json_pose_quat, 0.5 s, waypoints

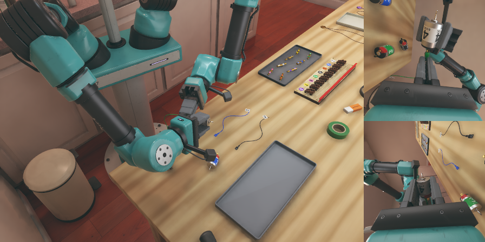R 634 46 880, -33 92 -20, 26 -12 -96, 27. L 571 31 873, 62 -76 -20, 2 -23 97, 3. Camera 1091 -230 1445, -63 29 -72, 48 88 -6
{"right": {"position": [0.634, 0.046, 0.880], "rotation": [0.629, -0.747, -0.208, 0.045], "gripper": 0.027}, "left": {"position": [0.571, 0.031, 0.873], "rotation": [0.582, 0.744, 0.211, 0.252], "gripper": 0.003}}

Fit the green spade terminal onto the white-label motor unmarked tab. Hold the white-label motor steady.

{"right": {"position": [0.633, 0.046, 0.880], "rotation": [0.629, -0.747, -0.209, 0.045], "gripper": 0.001}, "left": {"position": [0.578, 0.038, 0.875], "rotation": [0.582, 0.743, 0.212, 0.253], "gripper": 0.000}}
